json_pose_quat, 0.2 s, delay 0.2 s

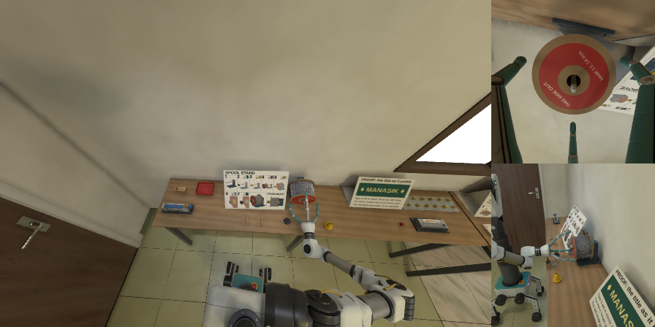R 577 -310 898, 100 8 3, -8 94 34, 175, tips 0 -107 193, 93 53 193, -92 53 194. Base. Camera 66 0 1905, 60 9 -79, 14 -99 -1
{"arm": {"position": [0.577, -0.310, 0.898], "rotation": [0.703, 0.094, 0.689, 0.151], "gripper": 0.175, "thumb": [0.000, -0.107, 0.193], "index": [0.093, 0.053, 0.193], "middle": [-0.092, 0.053, 0.194]}, "base": [0.000, 0.000, 0.000]}

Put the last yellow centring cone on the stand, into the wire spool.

{"arm": {"position": [0.526, -0.314, 0.897], "rotation": [0.703, 0.093, 0.688, 0.152], "thumb": [0.000, -0.106, 0.193]}}
